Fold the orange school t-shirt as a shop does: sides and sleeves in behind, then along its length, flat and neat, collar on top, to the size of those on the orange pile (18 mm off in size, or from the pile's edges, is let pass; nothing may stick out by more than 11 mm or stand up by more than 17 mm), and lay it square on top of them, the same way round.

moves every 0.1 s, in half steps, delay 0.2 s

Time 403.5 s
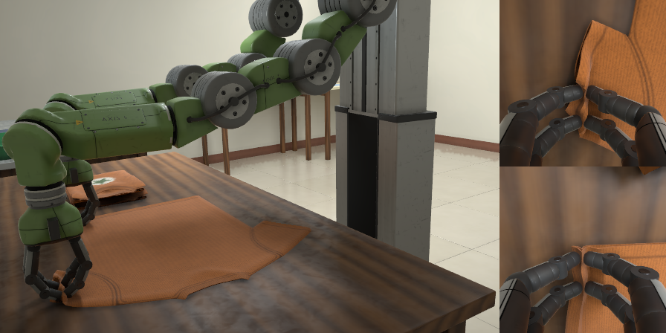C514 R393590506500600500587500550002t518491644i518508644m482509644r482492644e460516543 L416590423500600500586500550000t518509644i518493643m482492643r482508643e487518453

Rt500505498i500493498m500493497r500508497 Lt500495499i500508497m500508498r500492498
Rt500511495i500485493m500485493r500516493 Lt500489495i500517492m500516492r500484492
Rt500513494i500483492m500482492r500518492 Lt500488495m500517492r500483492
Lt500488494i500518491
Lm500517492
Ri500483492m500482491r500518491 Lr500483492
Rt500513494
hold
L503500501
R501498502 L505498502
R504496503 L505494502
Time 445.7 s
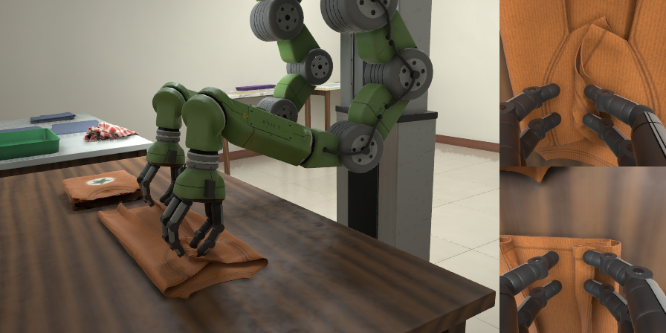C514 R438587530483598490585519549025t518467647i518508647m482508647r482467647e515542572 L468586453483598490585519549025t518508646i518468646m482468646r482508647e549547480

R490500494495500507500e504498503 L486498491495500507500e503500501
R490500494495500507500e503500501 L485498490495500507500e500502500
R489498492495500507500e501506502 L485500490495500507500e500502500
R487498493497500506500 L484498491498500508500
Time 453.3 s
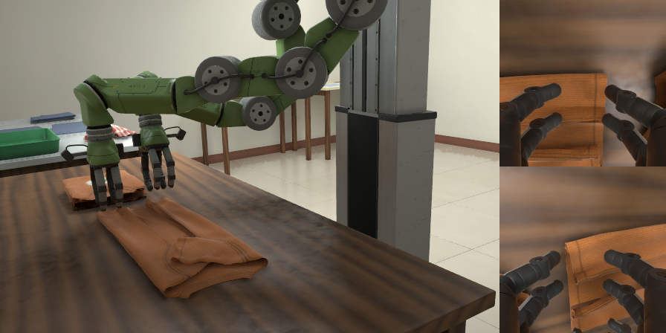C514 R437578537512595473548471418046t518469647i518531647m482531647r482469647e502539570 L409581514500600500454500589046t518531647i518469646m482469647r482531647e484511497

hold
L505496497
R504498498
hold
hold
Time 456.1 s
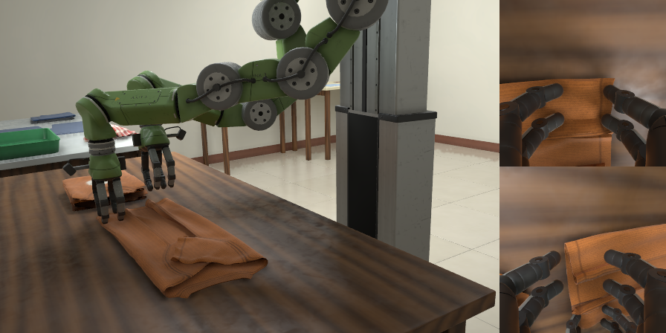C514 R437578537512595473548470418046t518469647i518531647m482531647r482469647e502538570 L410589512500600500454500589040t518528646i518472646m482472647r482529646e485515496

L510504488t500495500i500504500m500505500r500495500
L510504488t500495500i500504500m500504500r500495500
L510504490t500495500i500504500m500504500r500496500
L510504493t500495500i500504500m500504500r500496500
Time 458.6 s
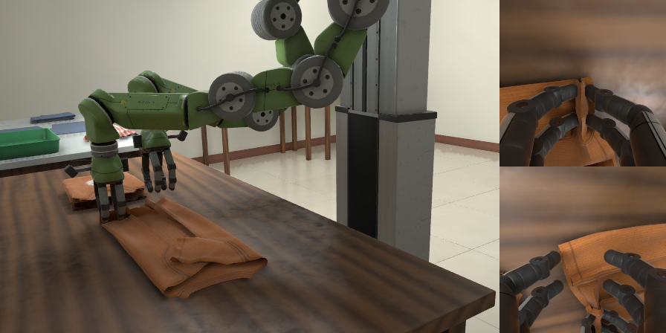C514 R438579534509597479549477416046t518469647i518531647m482531647r482469647e503539569 L412588509495599509455490589003t518508647i518488646m482490647r482510647e491520491

R507506487509500504500 L504496498514500509500
R505508488510500506500 L504496498514500509500
R503508489510500506500 L504496498514500509500e518520486
R504508491509500504500 L504496498514500509500
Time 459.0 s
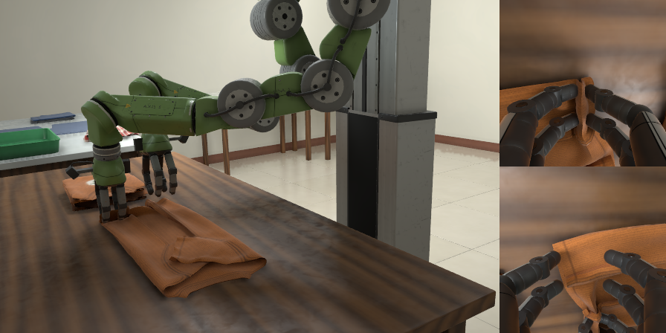C514 R438580531506599486550485414046t518469647i518531647m482531647r482469647e503539568 L412588509489598519456479587003t518508647i518488646m482490647r482510647e495523488

R504510491509500504500 L504496498513500507500
R503510494509500504500 L502496499510500506500m500525487
R504510495508500502500 L502496499509500504500
R503510496506500503500 L502496499506500503500
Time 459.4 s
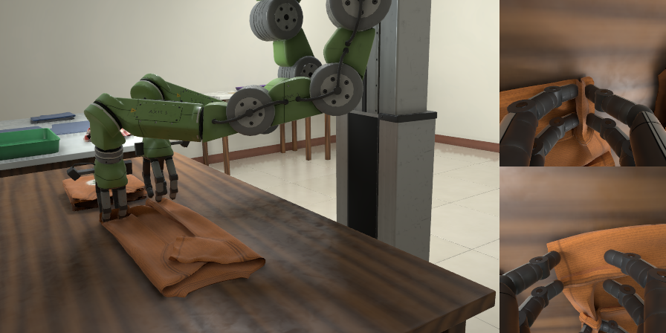C514 R439582529503600493550492414046t518469647i518531647m482531647r482469647e504541567 L412587509484595527457469585003t518508647i518488646m482490647r482510647e499527486

R503512496505500504500 L502498499506500503500
R504512498504500503500
R502512499503500501500
R502512499503500501500
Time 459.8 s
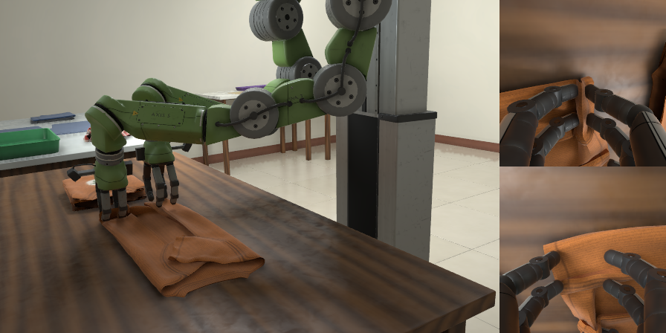C514 R439586529500600498550499414046t518469647i518531647m482531647r482469647e504542566 L412587509482593532458463583003t518508647i518489646m482490647r482511647e501528484

R502510499
R503508501
R503506501
R503506501
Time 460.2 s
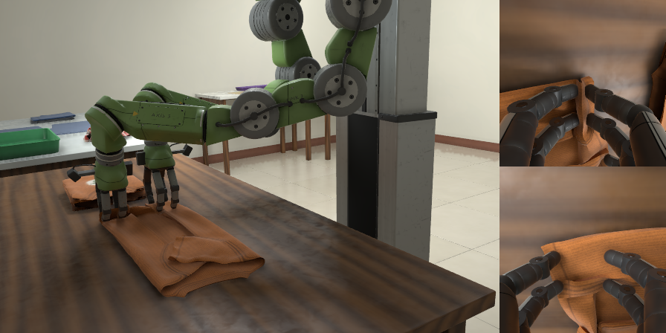C514 R439588528500600500550500413046t518469647i518531647m482531647r482469647e504543566 L412587509482593532458463583003t518508647i518489646m482490647r482511647e501528484

hold
R502504499
Rt500499500
hold
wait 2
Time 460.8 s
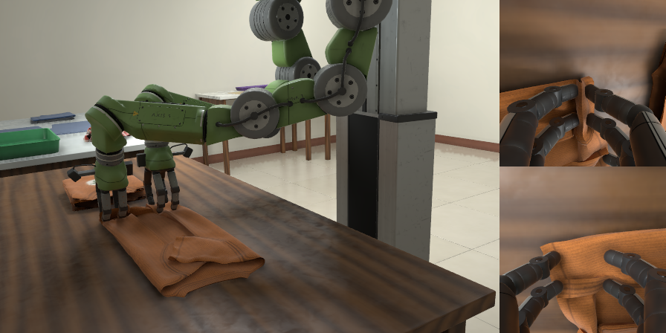C514 R439589528500600500550500413046t518469647i518531647m482531647r482469647e504543566 L412587509482593532458463583003t518508647i518488646m482490647r482511647e501528484

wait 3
R504504498t500505500i500495500m500495500r500505500
R506504494
R507504492t500505500i500495500m500495500
R509504491t500505500i500495500m500495500r500505500
R509504491t500505500i500495500m500495500r500505500
R509504491t500505500i500495500m500495500
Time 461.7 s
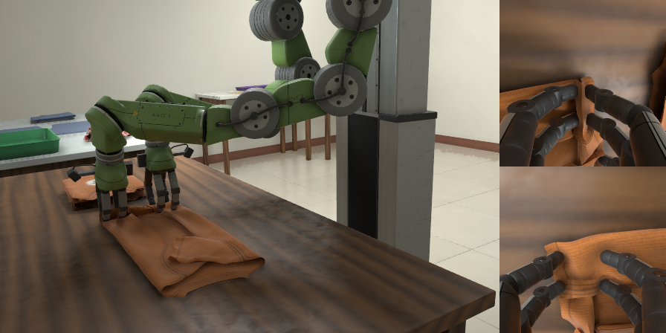C514 R439589527499600500550500413036t518474647i518526647m482526647r482472646e504543566 L412587509482593532458463583003t518508647i518489646m482490647r482511647e501528484

R509504491t500505500i500495500m500495500r500505500
R509504491t500505500i500495500m500496500
Rt500505500i500496500m500496500r500504500
Rt500505500i500496500m500496500r500504500
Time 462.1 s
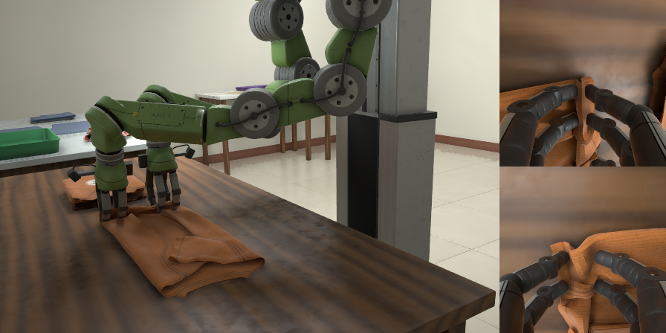C514 R441589525499600500550500413024t518480647i518519646m482519646r482476646e505544565 L412587509482593532458463583003t518508647i518489646m482490647r482511647e501528484

Rt500505500i500496500m500496500r500504500
Rt500506500i500495500m500496500r500504500
Rt500506500i500495500m500496500r500504500
Rt500506499i500495500m500495500r500505500
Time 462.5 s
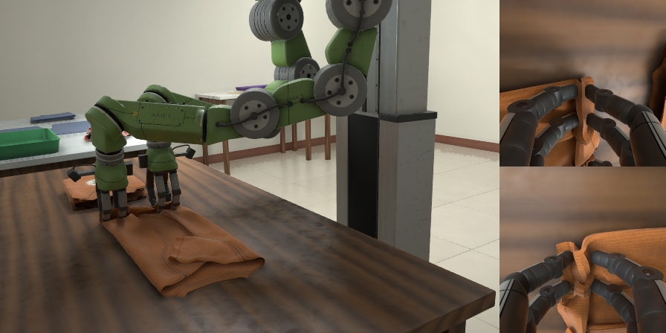C514 R441589525499600500550500413015t518485647i518516647m482515646r482479646e505544565 L412587509482593532458463583003t518508647i518489646m482490647r482511647e501528484

Rt500507499i500494500m500495500
Rt500507499i500493499m500495500r500505500
Ri500493499m500494500r500505500
Rt500501500i500497499m500494500r500506500
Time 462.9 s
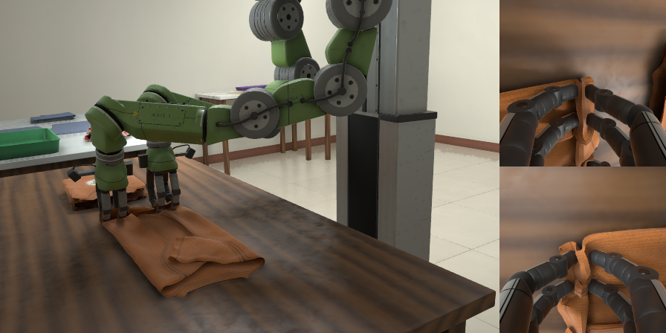C514 R441589525499600500550500413008t518490647i518514648m482512647r482482647e505544565 L412587509482593532458463583003t518508647i518489646m482490647r482511647e501528484

Rt500501499m500493499r500506500
Rm500492499r500507500
R504506500t500501499m500492499r500502499
Rt500502499i500496498m500496498r500504498 L500498500
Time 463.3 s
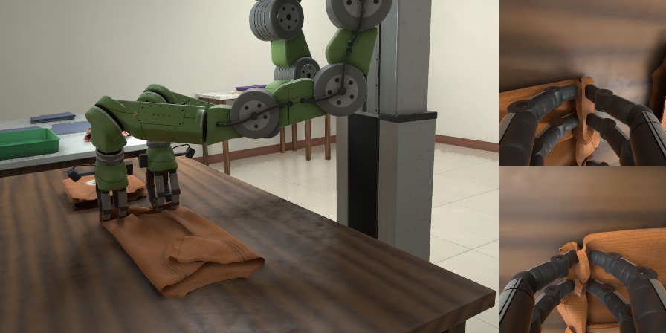C514 R441589525499600500550500413008t518490648i518513648m482509648r482483648e504544565 L412587509482593532458463583003t518508647i518489646m482490647r482511647e501528484

R504506500t500509497i500487495m500487494r500513495
R504502500t500515494i500479491m500480489r500522491 L502498499
R504500500499500498500t500518491i500474487m500475486r500527488 L504496498
R504496498 L504494498
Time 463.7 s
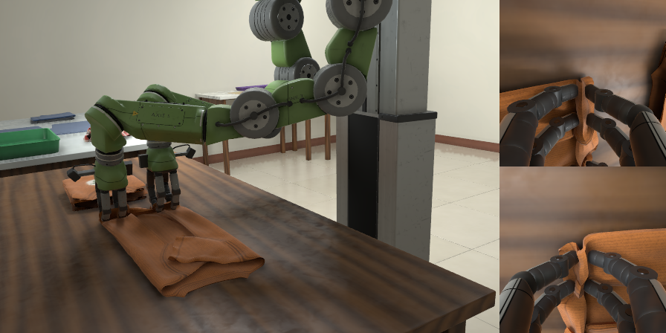C514 R441589524499600500550500413005t518491647i518512647m482506647r482485647e505544565 L412587509482593532458463583003t518508647i518489646m482490647r482511647e501528484

R505494497499500498500t500517491 L504492498
R505490497 L504492495
R504488495497500499500 L504490495
R506486494 L504488495
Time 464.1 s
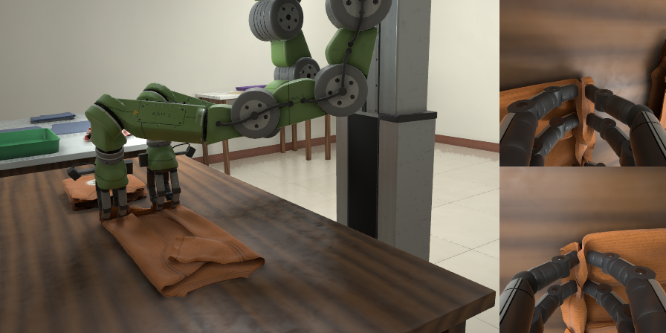C514 R441588524500600499550499413003t518492647i518510647m482505647r482488646e504543565 L412586509482593532458463583003t518508647i518489646m482490647r482511647e501528484

R506484494 L505488493
R505482493499500498500 L507488492499500498500
R506480490496500497500 L507486492
R508478489 L508484489
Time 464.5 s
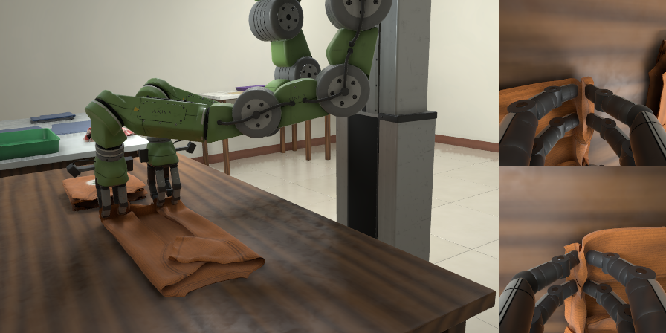C514 R442585523501600498550498414003t518492647i518510647m482505647r482488646e504542565 L413584507481593532458463583003t518508647i518489646m482490647r482511647e502528483

R510476488497500499500 L510480488498500501500
R511474487496500497500 L510476485497500499500
R512472484495500496500 L513474482
R514468479495500496500e497474495 L514470479499500498500e500496496
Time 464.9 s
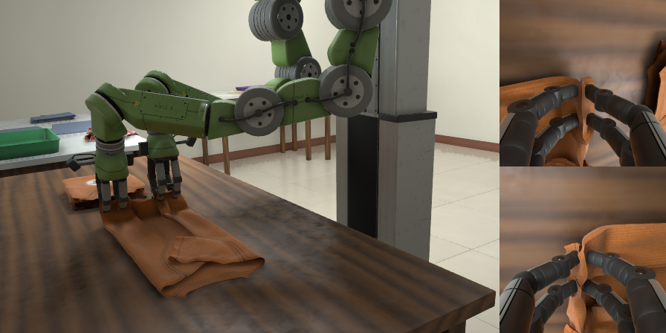C514 R444580520502600495550495414003t518492647i518510647m482505647r482488646e504540564 L415580505482593531458464583003t518508647i518488646m482490647r482511647e503527483

R515466476494500497500e498468496 L516466478497500499500e500502496
R518464474494500497500 L518464474497500499500
R520462474494500497500 L521462471
R521458471494500497500 L522458468498500496500
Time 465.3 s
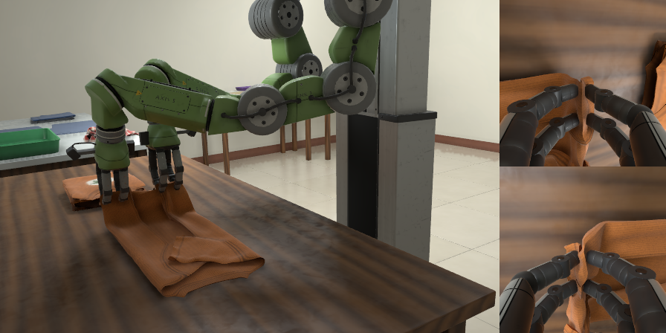C514 R446574516505600492550491414003t518492647i518510647m482505647r482488646e503535563 L417574501483594530458466584003t518508647i518488646m482490647r482511647e504526481

R522458468494500497500 L522458468495500496500
R522460465494500497500 L522456465
R524460464493500495500 L524458464496500497500
R527460465493500495500 L524460464495500496500
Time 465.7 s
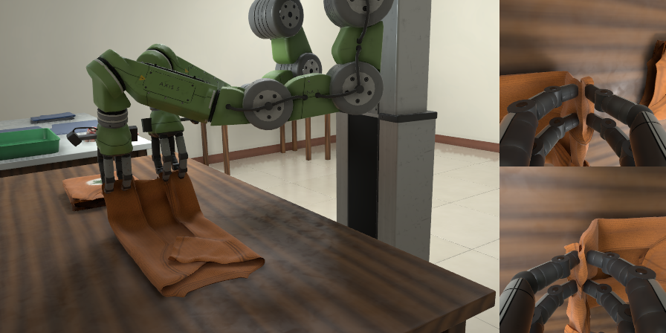C514 R450565509507599487550486414003t518492647i518510647m482505647r482488646e503531562 L421565494484595527457468584003t518508647i518488646m482490647r482511647e507523479

R527460465493500495500 L524462464495500496500
R524464464493500495500 L526464464496500497500
R526468464491500496500 L526466464496500497500
R526472464491500496500 L526470464496502497500
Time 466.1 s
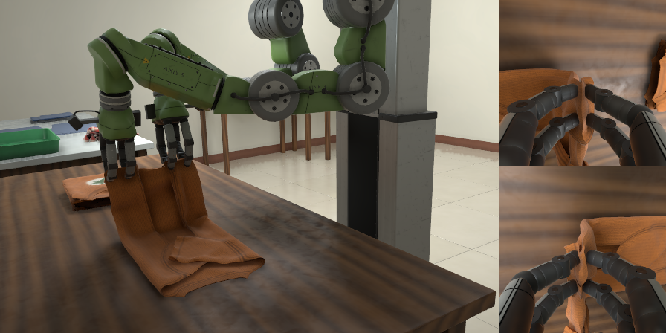C514 R456556500511598482549479415003t518492647i518510647m482505647r482488646e502526559 L427556485485596524456472585003t518508647i518488646m482490647r482510647e509519477

R526476464494500497500 L527476461495500496500
R527482461494500497500 L527480461
R529486460494500497500 L529488460498500496500
R532494458494500497500e497506481 L531494456496502497500
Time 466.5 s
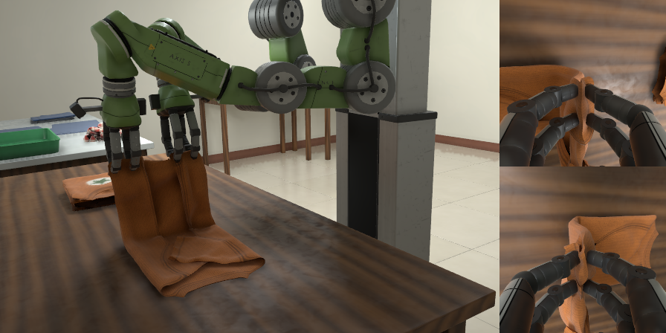C514 R461550493513597477548474416003t518492647i518510647m482505647r482488646e501524556 L432550477487597522456474586003t518508647i518488646m482490647r482510647e512515475

R533500455494500497500e497510481 L533500455496500497500
R531506456494500497500 L531504456496500497500
R531510456494500497500 L530510454496500497500
R531514456494500497500 L531518456496500497500
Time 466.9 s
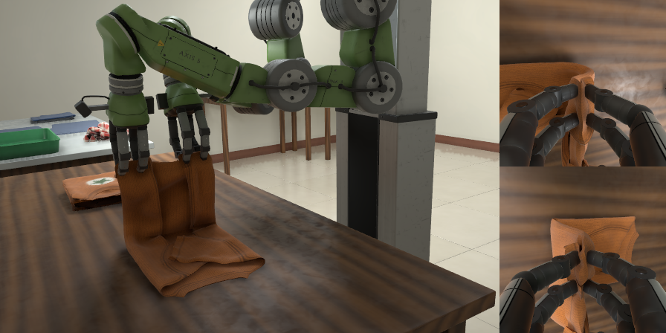C514 R468549482515595473548469418002t518492646i518510647m482505647r482488646e500526552 L439549466488597520456477587003t518508647i518488646m482490647r482510647e516514472

R529520457 L531522456
R529526460495500498500 L529524460
R528528463495500498500 L526528464497500499500
R525530466496500497500 L523532467496500497500
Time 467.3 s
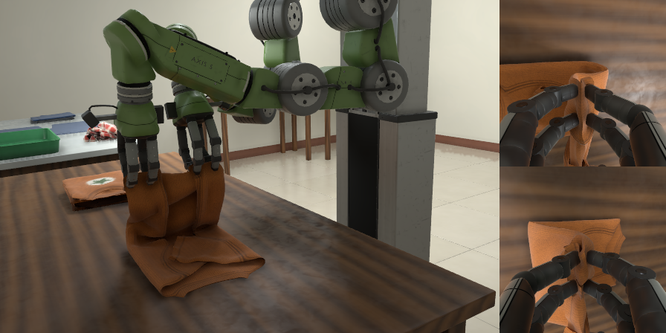C514 R473553473517594471547466418002t518492646i518510647m482505647r482488646e500531547 L444553457489598518456479587003t518508647i518488646m482490647r482510647e520516470

R522534470496500497500 L522534468
R520536474 L521534471
R519534476e503510496 L521534475497500499500e509530495
R518534479 L520534478
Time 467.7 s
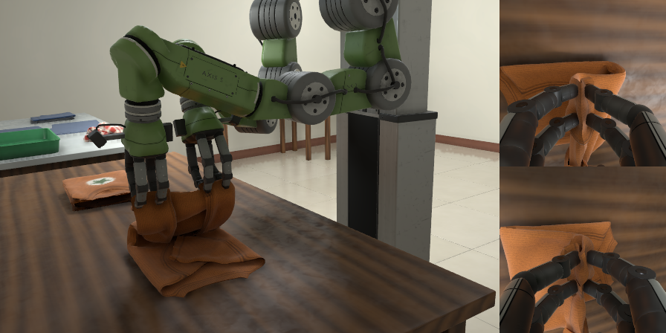C514 R479561463519593469546464419002t518492646i518510647m482505647r482488646e501537543 L450561448491598517456481587003t518507647i518488646m482490647r482510647e523520468

R516534483 L516532480
R514530484 L513530482497498499500e508506498
R513530486 L510528485
R510526488 L510526490
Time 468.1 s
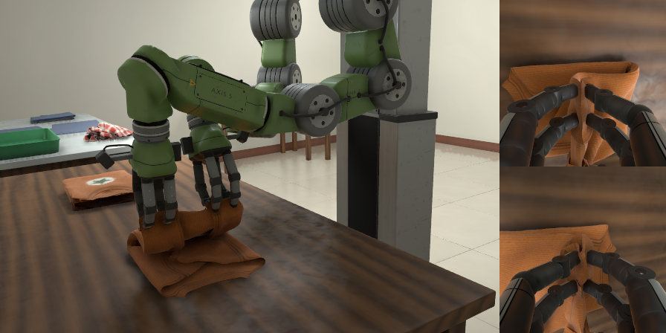C514 R482568459519593469546463419002t518492646i518511647m482505647r482488646e502540542 L453568443491598516456482588003t518507647i518488646m482490647r482510647e525526467

R509524491497500499500 L510524493
R508520494 L508520494
R507516496 L506516494
R504516498 L504516495
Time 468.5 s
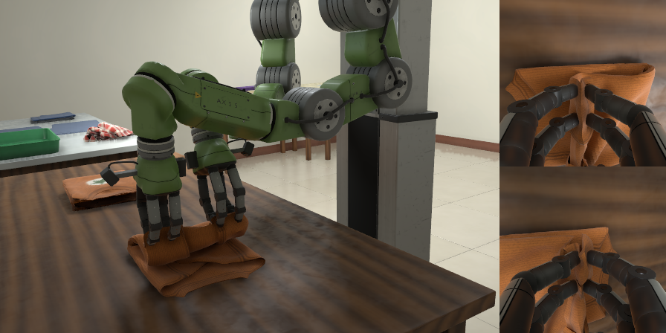C514 R485575455519593468546463420002t518492646i518511647m482505647r482488646e503542541 L456575440491598515455482587003t518507647i518488646m482490647r482510647e527528467

R504514498 L503514496
R504512498 L504510498
R502510499 L504508500
R502508499 L503508501
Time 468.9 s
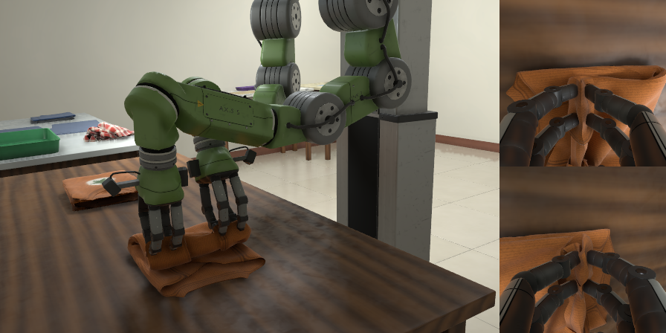C514 R485578454519593468546463420002t518492646i518511647m482505647r482488646e504543542 L456578438491598515455482587003t518507647i518488646m482490647r482510647e528530467

R503506501 L502508499
R503506501 L502506499
R503506501 L503504501
L501502502
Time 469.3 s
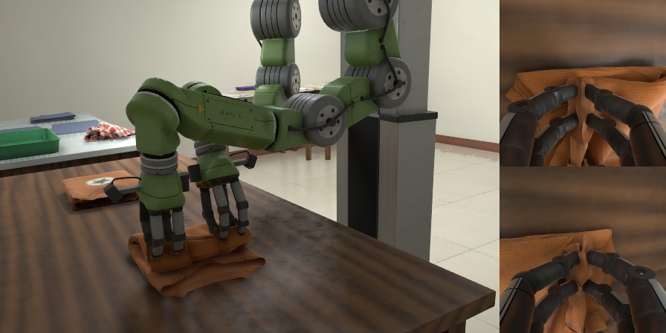C514 R486580453519593468546462420002t518492646i518511647m482505647r482488646e504543542 L457580438491598515455482587003t518507647i518488646m482490647r482510647e528531467

R501502502 L501502502
hold
R501500502 L501500502
hold
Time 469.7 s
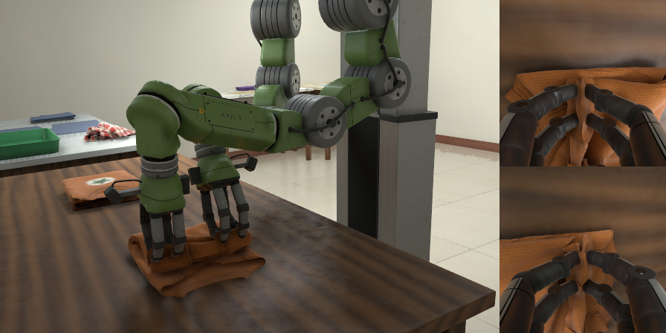C514 R486581453519593468546462420002t518492646i518511647m482505647r482488646e504544542 L457581438491598515455483588003t518507647i518488646m482490647r482510647e528531467

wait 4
R500498504 L500498504
hold
R500500504
R502500504
hold
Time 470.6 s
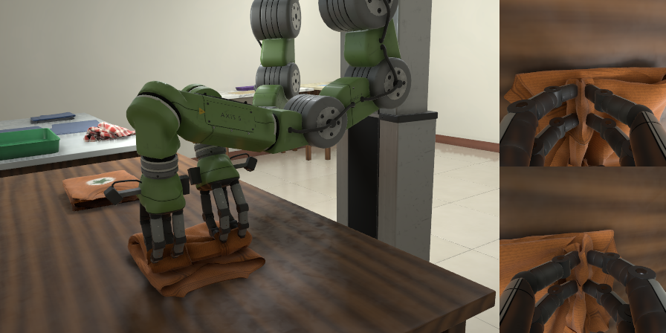C514 R486581454519593468546462420002t518492646i518511647m482505647r482488646e504544542 L457581438491598515455483588003t518507647i518488646m482490647r482510647e528531467

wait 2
L503498501
R502498499
R504498498 L504498498
R504500495 L503498494
R506500494 L505500493
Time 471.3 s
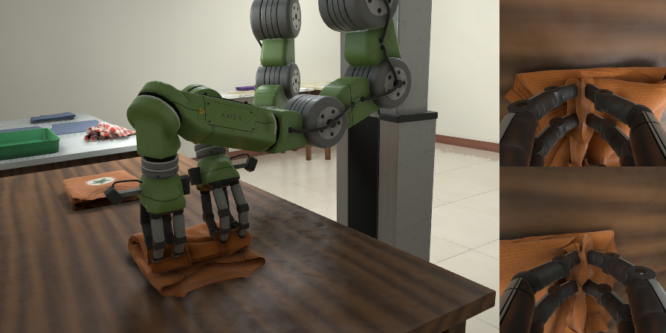C514 R486581453519593468546462420002t518492646i518511647m482505647r482488646e504544542 L457581438491598515455483588003t518507647i518488646m482490647r482510647e528531467

R508500494 L507500492
R506498494 L505498493
R504498495 L503498494
R504500498 L504498495
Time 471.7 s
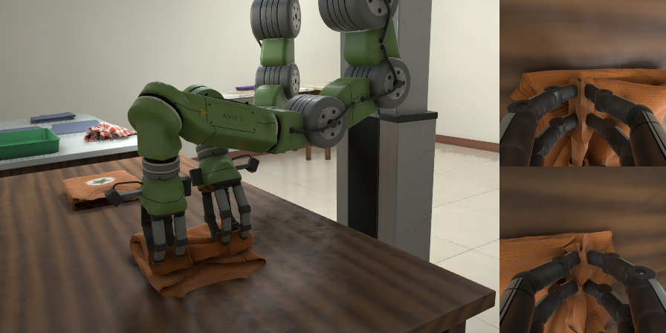C514 R487582452519593468546463420002t518492646i518511647m482505647r482488646e504544541 L458582436491598515455482587003t518507647i518488646m482490647r482510647e528531466

R504500498
L503498501
hold
hold
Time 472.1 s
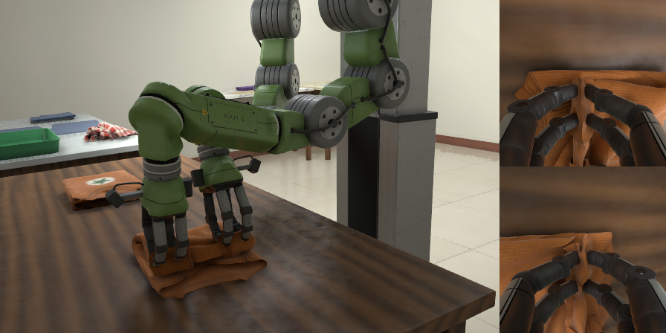C514 R487582451519593468546463420002t518492646i518511647m482505647r482488646e504543540 L458581434491598515455482587003t518507647i518488646m482490647r482510647e528531466

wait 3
R498498505 L499500503
R497498506 L497500506
R497500506 L495498507
R497500506
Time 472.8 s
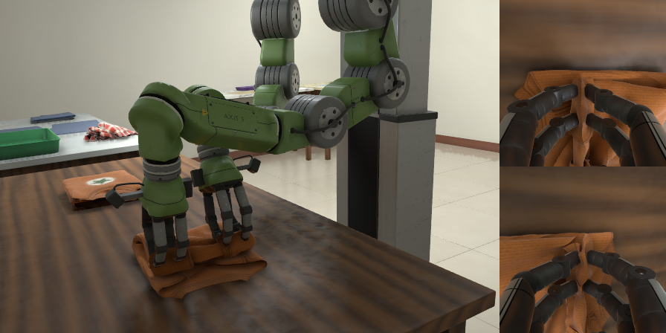C514 R487581451519593468546462420002t518492646i518511647m482505647r482488646e504543540 L458582434491598515455483587003t518507647i518488646m482490647r482510647e528531466

L497498504
L499498503
hold
hold
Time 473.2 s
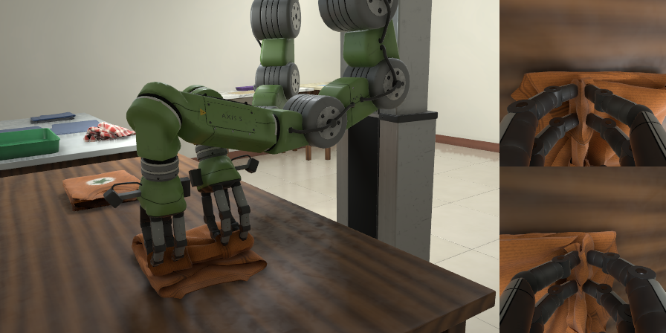C514 R486582451519593468546462420002t518492646i518511647m482505647r482488646e504543540 L457582435491598515455483588003t518507647i518488646m482490647r482510647e528531466

hold
Rt500513493i500479489m500480488r500520490 Lt501486492i500521490m500522489r500479489
Rt500502497i500492495m500494495r500508496 Lt501497497i500508496m500508495r500492495
Rt500489500i500507499m500511499r500494500 Lt500511499i500494499m500493499r500507499
Rt500486501i500513500m500517500r500489501 Lt500515500i500489500m500487500r500512500
Rt500486501i500515501m500518500r500487501 Lt500515501i500487501m500486501r500513501
Rt500492501i500509501m500511501r500491501 Lt500508501i500491501
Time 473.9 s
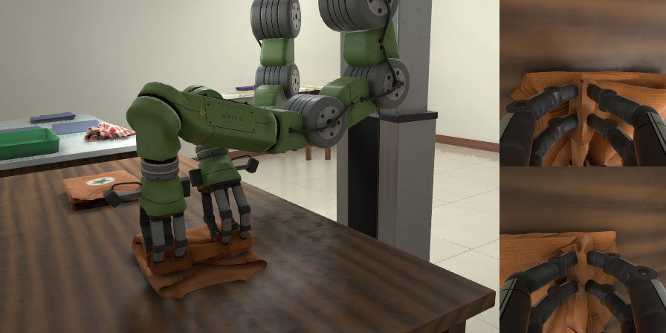C514 R486582451519593468546462420010t518486646i518512645m482510646r482486646e504543540 L457581435491598515455483587010t518513646i518487645m482487646r482513646e528531466

Rt500498500i500503500m500504500r500497500 Lt500502500i500497500m500497500r500504500
Lt500499500r500501500
Rm500499500 Lr500499500
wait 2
R501498502
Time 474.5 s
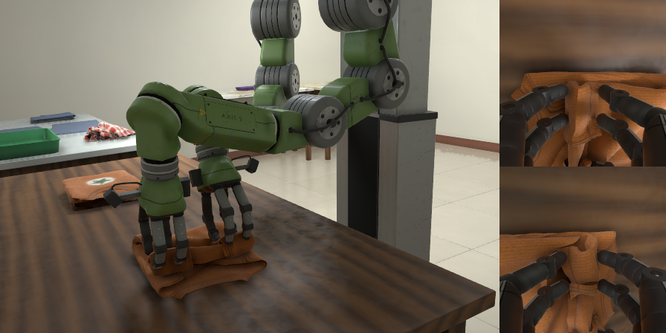C514 R486582451519593468546462420031t518477647i518523646m482524647r482476647e504544540 L457581435491598515455483587031t518523647i518477646m482476647r482524647e528531466

hold
L503498501
R502498499
L503498501
R504498500 L503496501
R504498498 L504496498
R503496496 L505496497
